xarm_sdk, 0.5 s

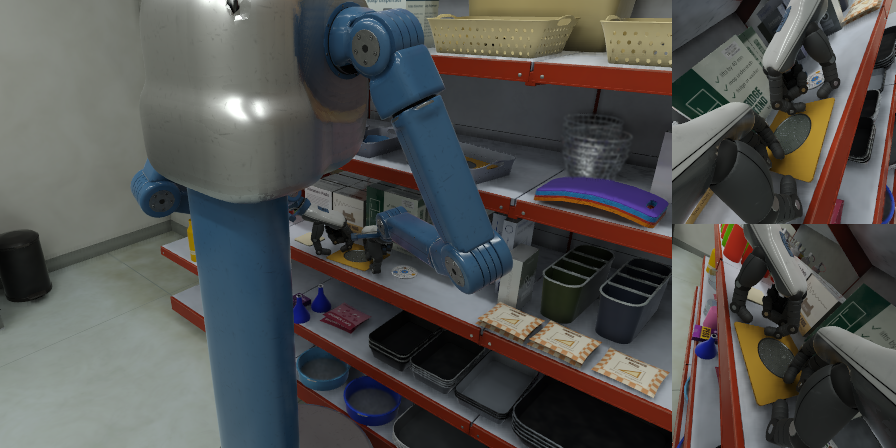R 419 45 8, 10 12 -99, 59 79 16, 15, tips 24 40 155, 24 92 157, 9 62 105, -14 57 94, -30 56 85. L 405 193 7, 12 -11 -99, -74 65 -17, 15, tips 25 -40 156, 25 -93 157, 9 -61 105, -14 -57 94, -30 -56 85. Camera -749 -886 809, 67 63 -40, 68 -73 -1
right.set_servo_cartesian([418.7, 45.3, 7.7, 170.8, 0.4, 143.3])
right.set_gripper_position(96)
right.move_thumb(24.3, 40.5, 154.7)
right.move_index(24.5, 92.4, 156.5)
right.move_middle(8.8, 61.8, 105.1)
right.move_ring(-14.1, 57.1, 93.9)
right.move_little(-30.4, 55.7, 84.7)
left.set_servo_cartesian([405.1, 192.5, 7.3, -170.4, -0.2, -131.2])
left.set_gripper_position(96)
left.move_thumb(24.7, -40.5, 155.5)
left.move_index(24.5, -92.9, 156.7)
left.move_middle(9.1, -61.4, 105.2)
left.move_ring(-14.3, -56.9, 94.0)
left.move_little(-30.1, -55.6, 84.9)

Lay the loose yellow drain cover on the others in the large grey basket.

right.set_servo_cartesian([390.4, 53.1, 9.5, 170.5, 0.1, 142.7])
right.set_gripper_position(2)
right.move_thumb(31.4, 52.5, 149.7)
right.move_index(24.1, 92.2, 156.8)
right.move_middle(8.7, 61.8, 105.2)
right.move_little(-29.4, 55.6, 84.4)
left.set_servo_cartesian([379.1, 187.2, 9.2, -170.2, -0.4, -130.6])
left.set_gripper_position(6)
left.move_thumb(31.5, -50.5, 150.6)
left.move_index(24.1, -92.8, 155.9)
left.move_middle(9.1, -61.5, 105.3)
left.move_ring(-14.3, -57.3, 94.3)
left.move_little(-30.3, -55.1, 85.1)
